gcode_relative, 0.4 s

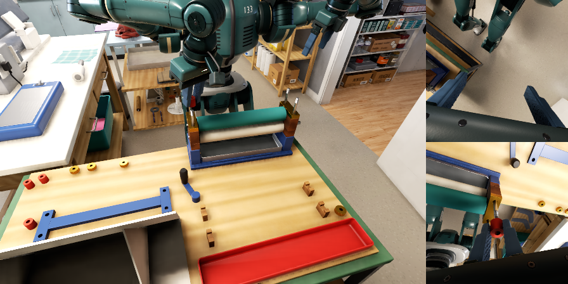R 432 -196 251, -27 -13 -95, 46 -89 0, 20. L 248 263 277, -23 -11 -97, -45 89 0, 94. Base. Camera 934 -265 548, -73 18 -66, 25 97 -1

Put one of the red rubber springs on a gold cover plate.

T1 G91 G1 X-0.4 Y0.1 Z-10.2 A0.0 B0.0 C0.0 S11.0
